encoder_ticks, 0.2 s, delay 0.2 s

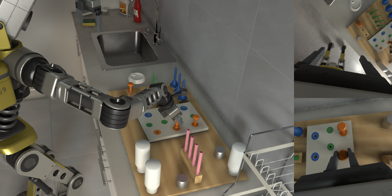R joints 61 88 -77 100 -118 52 49, 452 -520 82, 47 -21 -86, -42 -91 0, 29. L joints 134 0 -102 66 -46 98 -115, 400 -50 396, 0 0 -100, 0 -100 0, 110. Torso joints 384. Base. Camera -454 -1072 949, 63 51 -58, 64 -77 2
2747,3044,1170,3188,711,2638,2601,29,3568,2045,890,2803,1529,3162,741,110,384,0,0,2048

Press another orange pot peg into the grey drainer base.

2731,3034,1160,3175,699,2616,2611,0,3565,2039,888,2793,1528,3165,737,110,383,0,0,2048
